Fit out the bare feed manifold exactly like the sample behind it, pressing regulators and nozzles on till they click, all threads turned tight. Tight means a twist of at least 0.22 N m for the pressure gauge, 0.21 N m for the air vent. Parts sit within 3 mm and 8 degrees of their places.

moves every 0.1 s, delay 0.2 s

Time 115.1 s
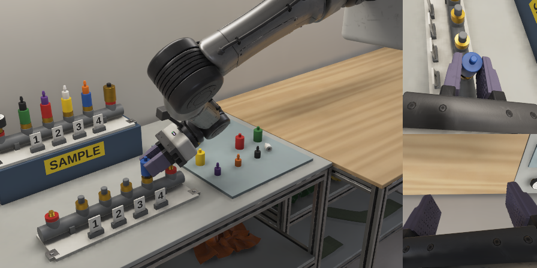C526 R573598635500600500434500425094e643558677 L463648503421550465459500591023e489575455

hold
L502503500500500499500
L504507499500500497500
L505510499500501496500
L507513499500501496500
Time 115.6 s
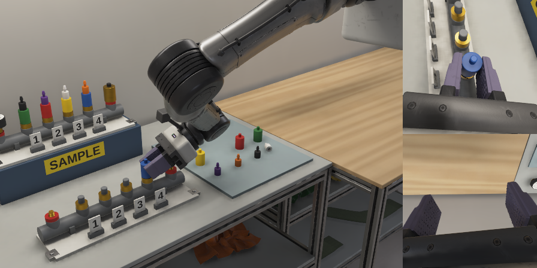C526 R573598635500600500434500425094e643558677 L463649503421550464459500591023e489576455

L508515498500501495500
L509518498500501494500
hold
L508517498
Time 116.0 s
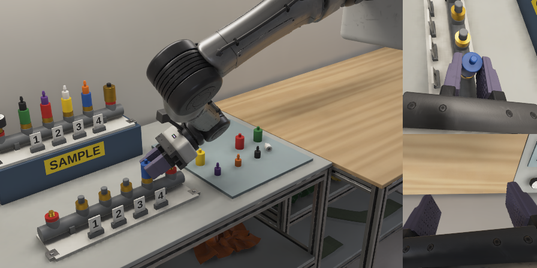C526 R572598635500600500434500425094e643558677 L463649503421550464459500591023e489576455

L506512499500501495500
L504507499500500497500
L502502499500500499500
L500499500500500500500
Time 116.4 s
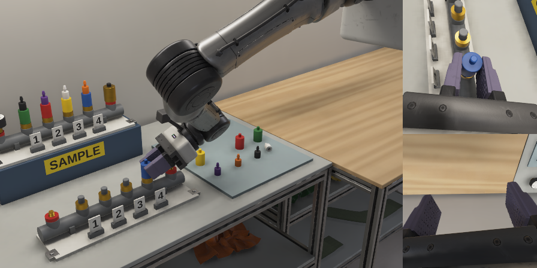C526 R572598635500600500434500425094e643558677 L463649503421551465459500591023e489577455

L500498500
hold
hold
L500500500
